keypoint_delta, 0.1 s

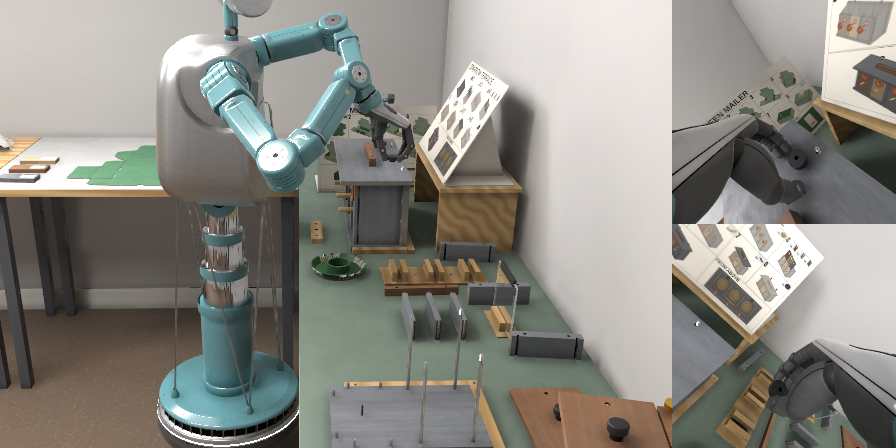R 147 486 1730, 1 100 0, 100 -1 4, 19, tips 15 29 124, 23 63 125, 6 63 125. L 134 564 2172, 15 99 -2, -15 0 -99, 44, tips 15 -17 124, 24 -76 125, 6 -78 125. Base. Camera 788, 1 36 93, 100 -2 0

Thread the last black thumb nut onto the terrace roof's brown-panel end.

R500500500515500500485500499t501525491i499487496m500488494 L508498499495502496489502506t500500500i500500500m500500500 B500500500
